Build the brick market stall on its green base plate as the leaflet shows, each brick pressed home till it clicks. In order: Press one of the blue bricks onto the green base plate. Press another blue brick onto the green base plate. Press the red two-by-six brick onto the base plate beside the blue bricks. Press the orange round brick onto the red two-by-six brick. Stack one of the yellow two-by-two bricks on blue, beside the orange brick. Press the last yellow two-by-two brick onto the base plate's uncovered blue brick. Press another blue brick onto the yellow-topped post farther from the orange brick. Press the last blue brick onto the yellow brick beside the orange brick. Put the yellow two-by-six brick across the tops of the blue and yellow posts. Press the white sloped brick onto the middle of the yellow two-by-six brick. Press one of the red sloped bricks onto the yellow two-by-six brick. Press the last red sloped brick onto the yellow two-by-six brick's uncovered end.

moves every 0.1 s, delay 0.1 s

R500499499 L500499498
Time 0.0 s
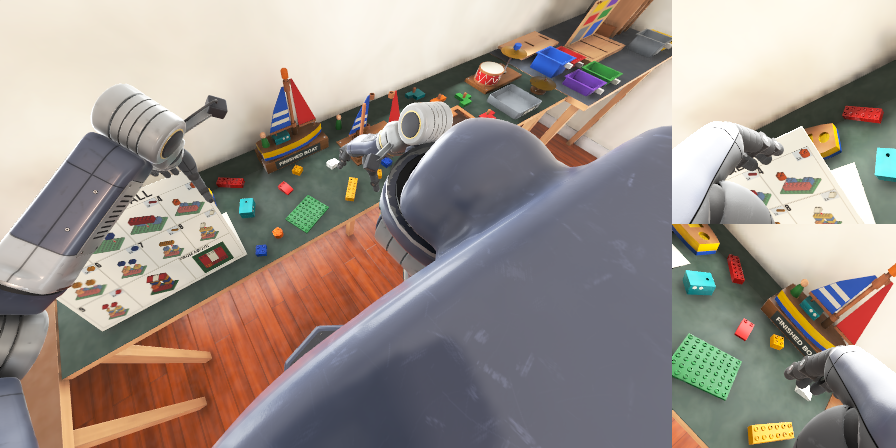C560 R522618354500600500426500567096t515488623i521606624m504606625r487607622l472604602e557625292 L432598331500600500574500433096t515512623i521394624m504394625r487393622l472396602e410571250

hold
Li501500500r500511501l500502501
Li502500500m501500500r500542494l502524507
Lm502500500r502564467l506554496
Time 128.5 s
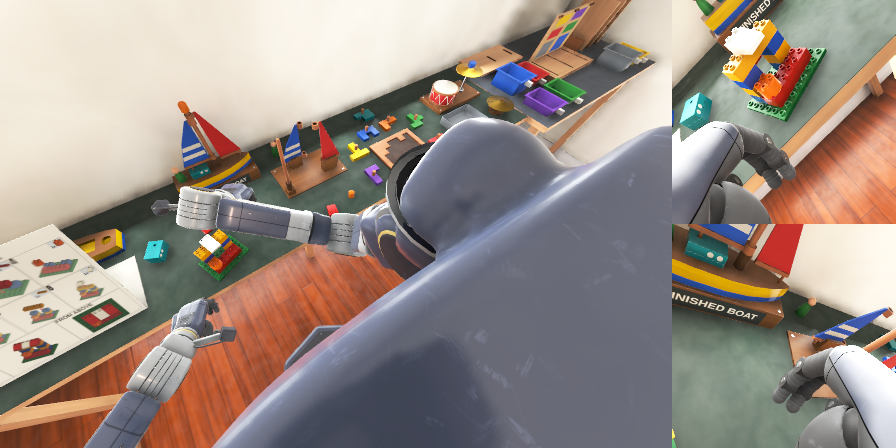C560 R443640339499600503490497599043t515518624i524576625m506576625r490540566l479539560e519621310 L428669272500600500539500408042t515482624i524425625m506424625r490459566l479461560e414603174

R534503513500471500500
R533504513500470500500
R533505512500470500500
R534506512501471500500
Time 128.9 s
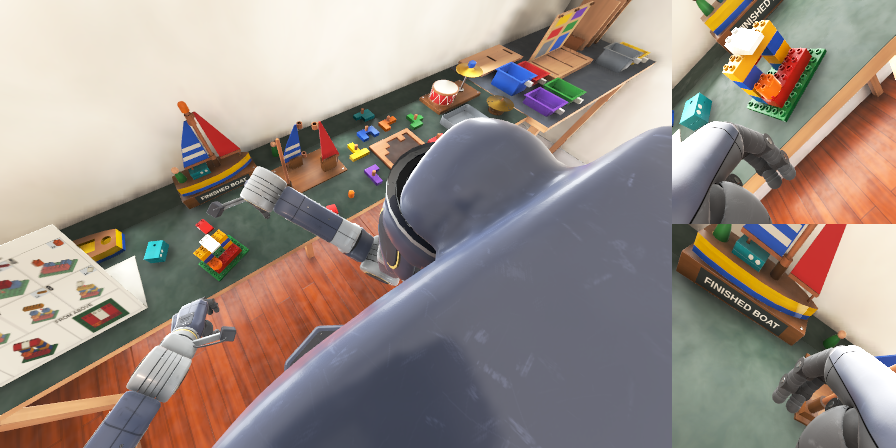C560 R457641345498600502448498585043t515518624i524576625m506576625r490540566l479539560e537627297 L428669272500600500539500408042t515482624i524425625m506424625r490459566l479461560e413603174

R534507513501471500500
R533508513501471500500
R534509512501470500500
R535511512500470499500
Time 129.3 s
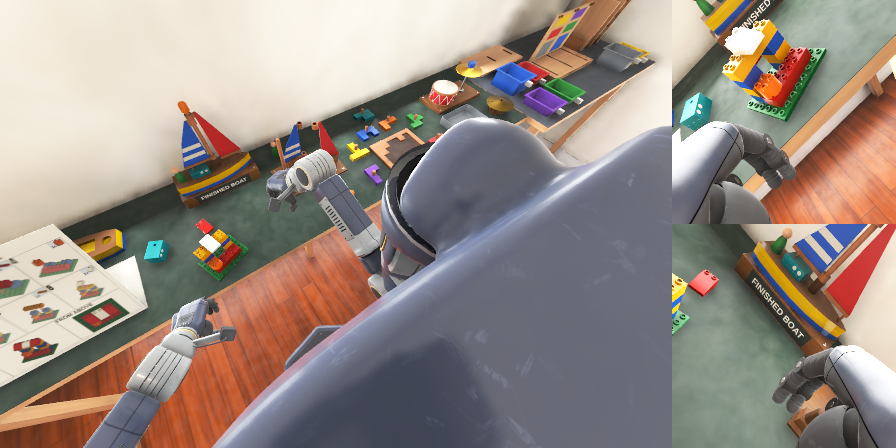C560 R472644351497600501416497555043t515518624i524576625m506576625r490540566l479539560e541629286 L428669272500600500539500408042t515482624i524425625m506424625r490459566l479461560e413603174

R535512513500470499500
R537514513500470500500e518494524
R538516513500471500500
R539518514500473500500
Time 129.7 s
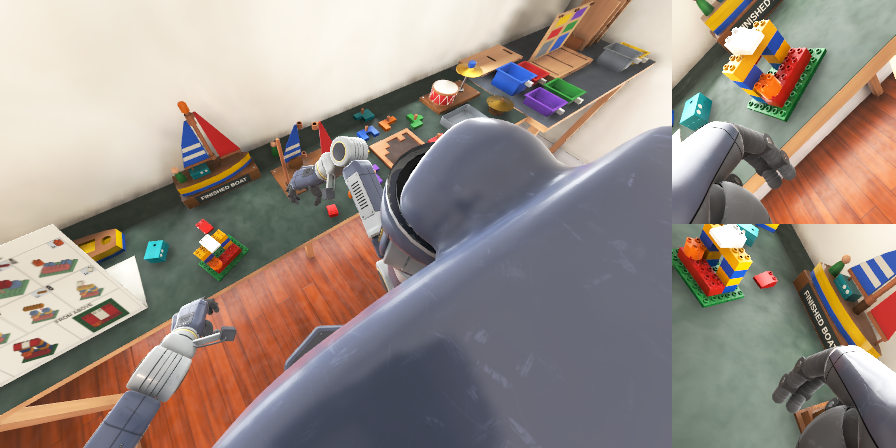C560 R487650356497600500401497512043t515518624i524576625m506576625r490540566l479539560e546628293 L428669272500600500539500408042t515482624i524425625m506424625r490459566l479461560e413603174

R537518513500476500500
R531518511500481500500
R522518508501488500500
R511518503501494500500
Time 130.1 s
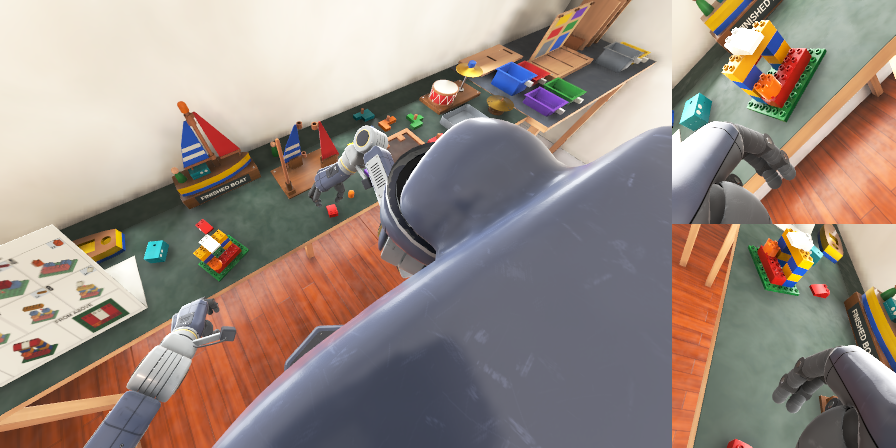C560 R503658362497600499403497477043t515518624i524576625m506576625r490540566l479539560e552624303 L428669272500600500539500408042t515482624i524425625m506424625r490459566l479461560e413603173

R503514500
hold
R499501499
hold
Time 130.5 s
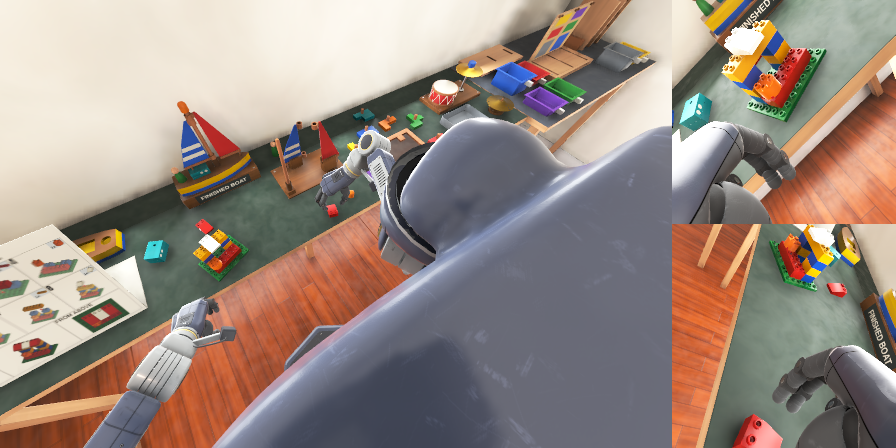C560 R506664364497600499404497471043t515518624i524576625m506576625r490540566l479539560e553623303 L428669272500600500539500408042t515482624i524425625m506424625r490459566l479461560e413603174

hold
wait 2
R500499498
hold
hold
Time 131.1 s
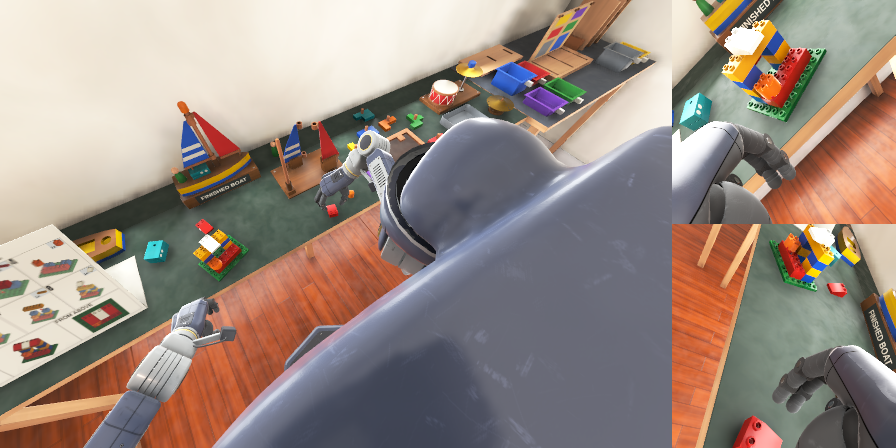C560 R505664363497600499404497471043t515518624i524576625m506576625r490540566l479539560e553623303 L428669272500600500539500408042t515482624i524425625m506424625r490459566l479461560e413603174

hold
R500508499
R500516499
R500519499
R500518499
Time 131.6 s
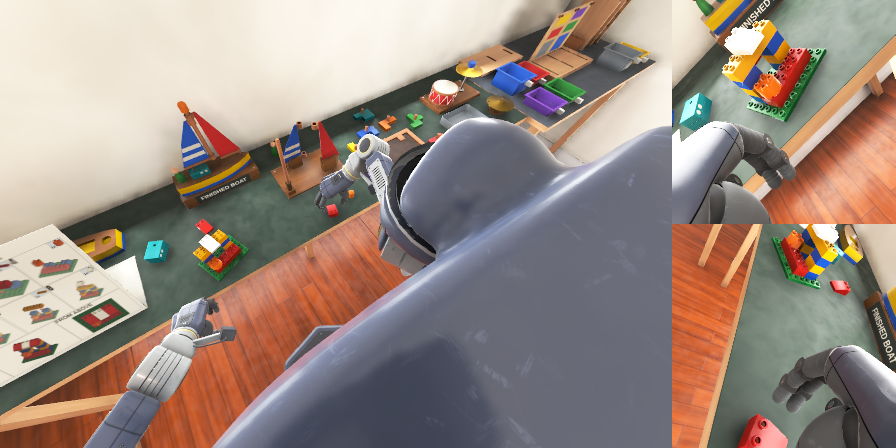C560 R505668363497600499404497472043t515518624i524576625m506576625r490540566l479539560e552624303 L428669272500600500539500408042t515482624i524425625m506424625r490459566l479461560e413603174

R500513499
R500507499t500504500i500496500m500496500
R500503499t500511500i500488500m500488500
Rt500511500i500488500m500488500
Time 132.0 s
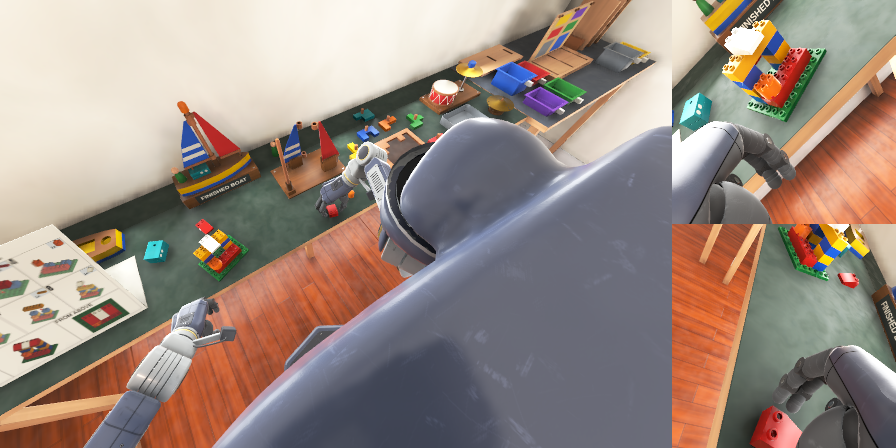C560 R505674363497600499404497471041t515519624i524575625m506575625r490540566l479539560e552624302 L428669272500600500539500408042t515482624i524425625m506424625r490459566l479461560e413603174

Rt500502500i500498500m500499500
Rt501511497i499496498m500496497r500500499l500501499
Rt503528490i498489496m500489494r500500497l500500498
Rt505540482i498481493m499481491l501500497
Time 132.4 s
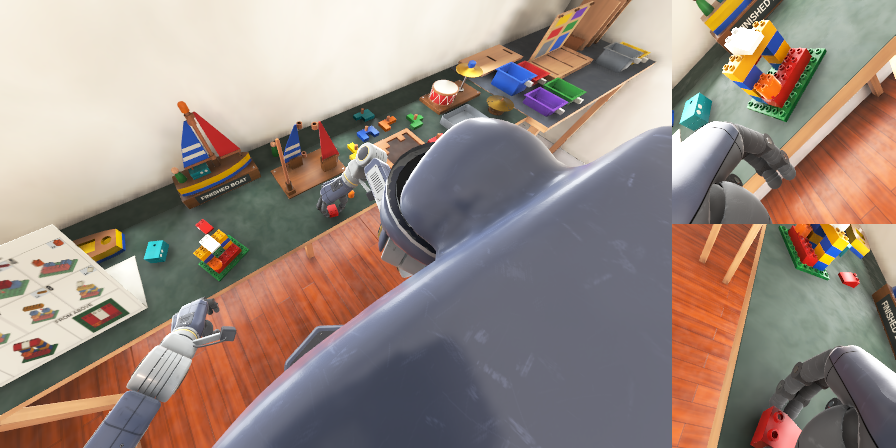C560 R505674363497600499404497471029t515524624i524568625m506569625r490540566l479539559e551624302 L428669272500600500539500408042t515482624i524425625m506424625r490459566l479461560e413603174

Rt505537483i498481493r500500497l501501497
R501498499t504538484i498479493m499480492r500500497l501501497
R501490499r500500497
R499482500500501500500t504537483r500500497l500500498
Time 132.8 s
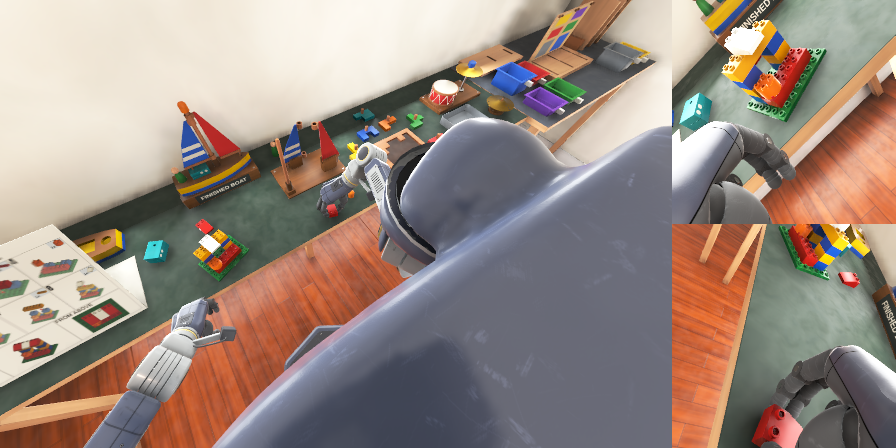C560 R505674363497600499404497471025t515528624i524568625m506568625r490540562l479540556e551624302 L428669272500600500539500408042t515482624i524425625m506424625r490459566l479461560e413603174

R488478501500507500500
R477477500500515500500r500501497l500500498e496503494
R469480499500522500500
R467484498500526500500
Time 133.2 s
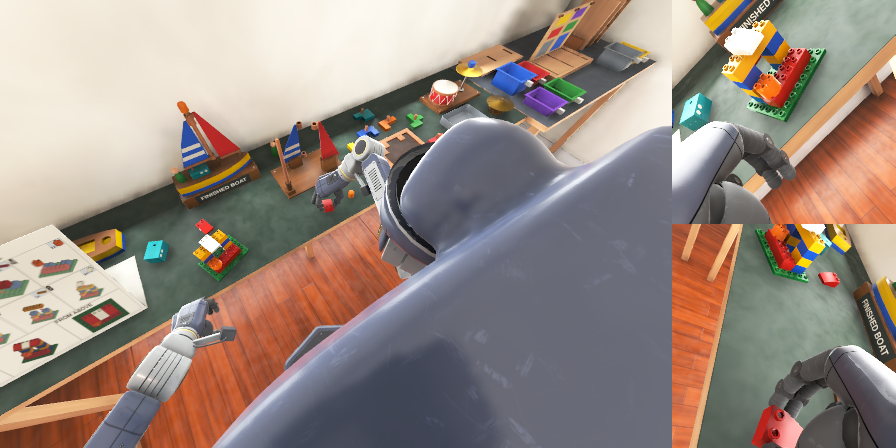C560 R500665363497600499402497483025t515527624i525567625m507568625r490540559l479540554e551625301 L428669272500600500539500408042t515482624i524425625m506424625r490459566l479461560e413603173

R467488496500527500500r500501498l500501498
R469491495500528500500
R470494494500528501500
R471496493500528501500t506538482r499501499l500501499
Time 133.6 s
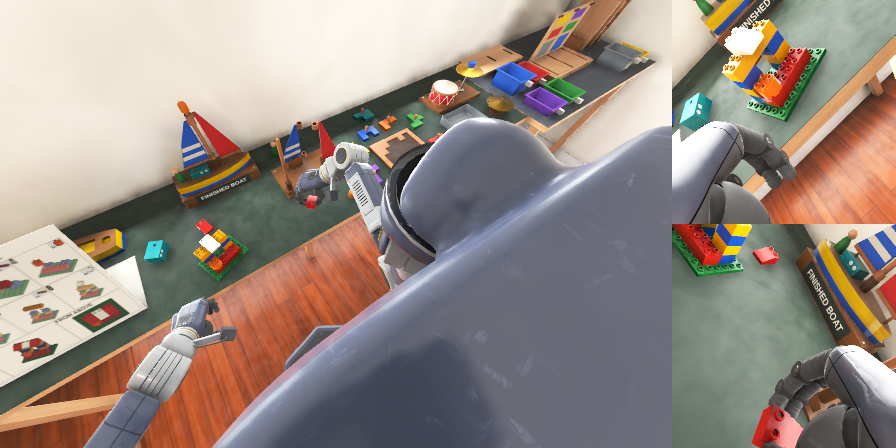C560 R485660362498600500403498523025t515527624i525567625m507568625r490541557l478541551e545628292 L428669272500600500539500408042t515482624i524425625m506424625r490459566l479461560e413603174

R472498491500528500500
R472500490500528500500
R472502488501528500500
R472506486500527500500
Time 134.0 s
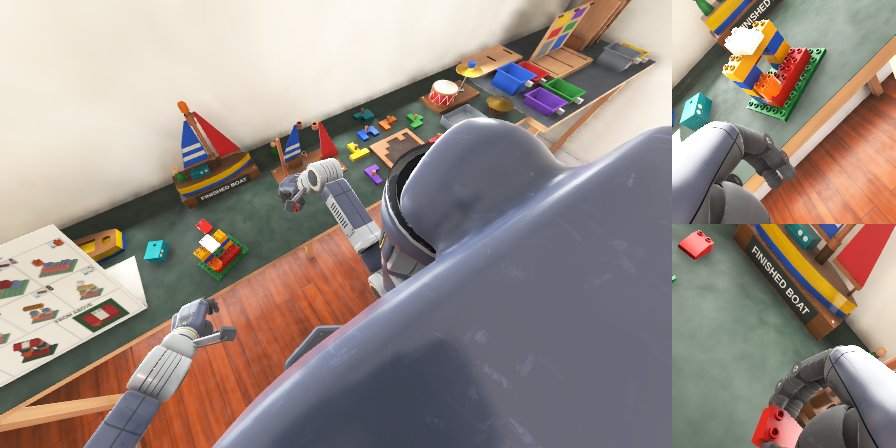C560 R474659359498600501418497557025t515527624i525567625m507568625r490542556l478542551e540629285 L428669272500600500539500408042t515482624i524425625m506424625r490459566l479461560e413603174

R473510483500527500500
R474513482500527500500
R478515482501524500500
R483516484501518500500
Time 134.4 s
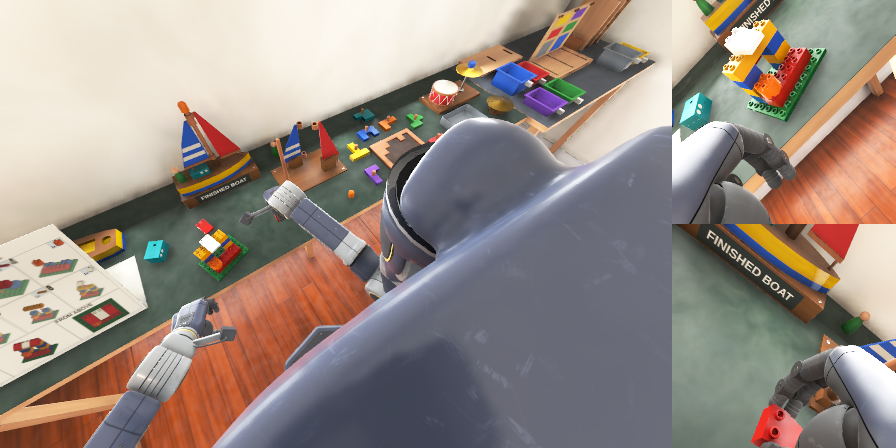C560 R460663352499600502452498588025t515527624i525567625m507568625r490542556l478542551e539629286 L428669272500600500539500408042t515482624i524425625m506424625r490459566l479461560e413603174

R491516489500511500500
R497514495500505501500
R500509498
hold
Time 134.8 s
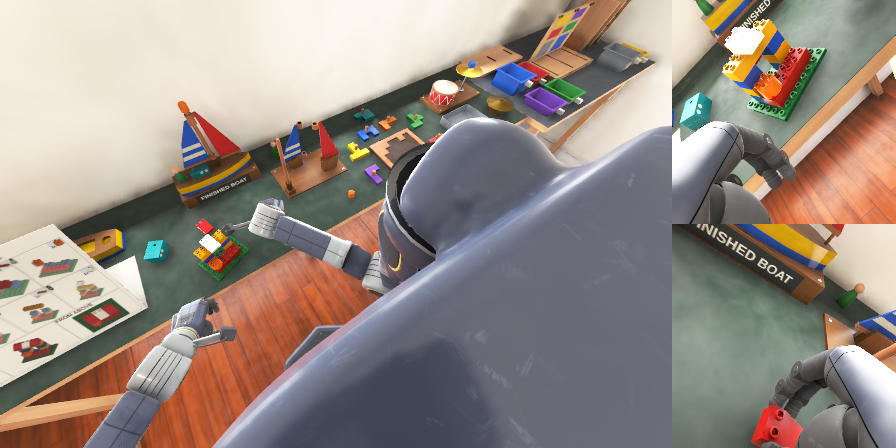C560 R455670347499600503469496595025t515527624i525567625m507568625r490542556l478542551e537629290 L428669272500600500539500408042t515482624i524425625m506424625r490459566l479461560e414603174

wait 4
R501499500
hold
hold
R502504500499501500500
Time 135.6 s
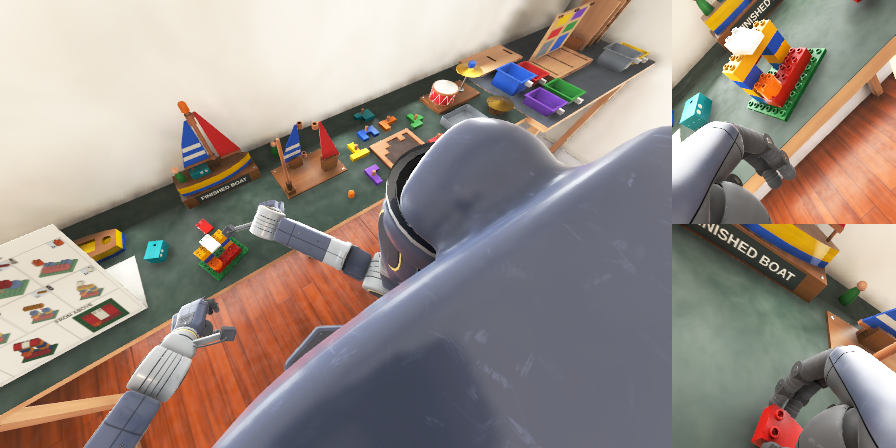C560 R455671347499600503469497595025t515527624i525567625m507568625r490542556l478542551e537629290 L428669272500600500539500408042t515482624i524425625m506424625r490459566l479461560e414603174

R502508499499501501500
R501507499
R502505500
R501502500
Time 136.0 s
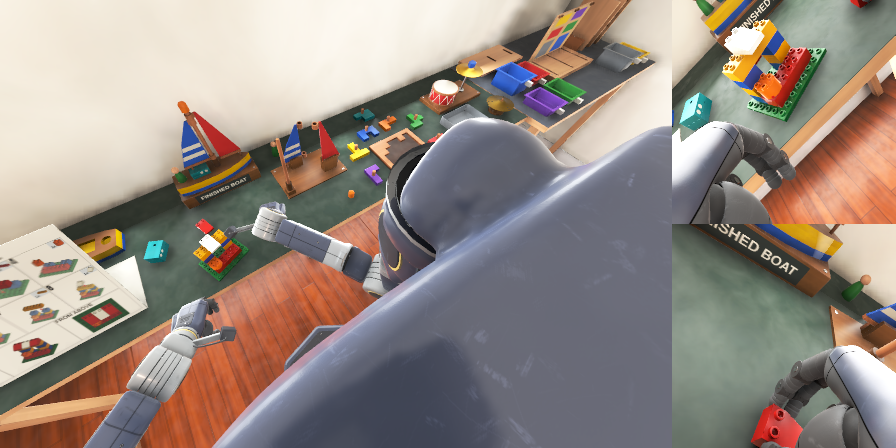C560 R455674347498600502470497595025t515527624i525567625m507568625r490542556l478542551e537629289 L428669272500600500539500408042t515482624i524425625m506424625r490459566l479461560e414603174

hold
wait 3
Rt504529489i497484495m498485494r500501500
Rt501510498i499495499m499495499
Rt500499500i500501500m500501500r500499500
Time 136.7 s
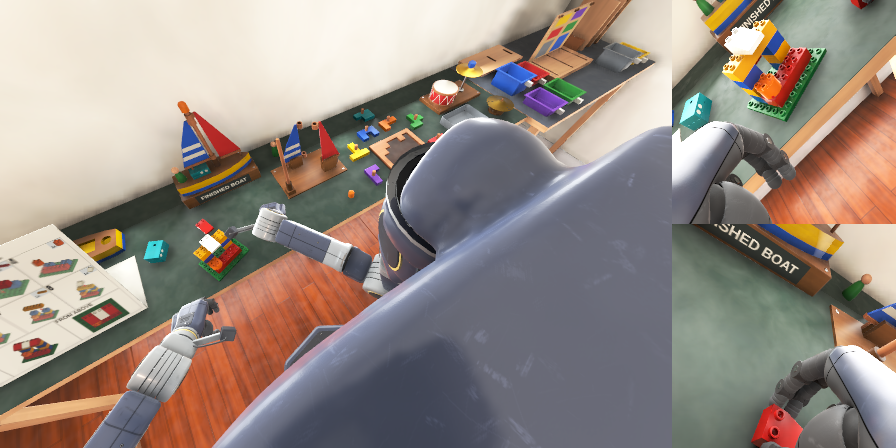C560 R455674347498600502470497595026t515527624i524568625m506568625r490543556l478542551e537629289 L428669272500600500539500408042t515482624i524425625m506424625r490459566l479461560e414603174

Rt500498500i501502500m501502500r500499500
Rt500497500i501503500m501503500
Rt500497500i500504500m500504500
Rt500492500i500507500m500507500r500500503l501498502
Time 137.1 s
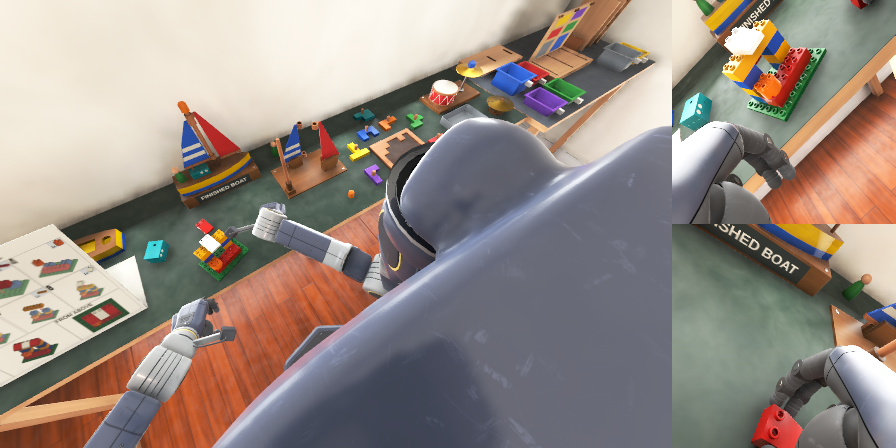C560 R455674347498600502470497595032t515524624i525570625m507571625r490542556l478542551e537629289 L428669272500600500539500408042t515482624i524425625m506424625r490459566l479461560e414603174

Rt500494500i499504500m499504500r500499503l501498505
Rt500496500r500499507
hold
R501498500l500500505
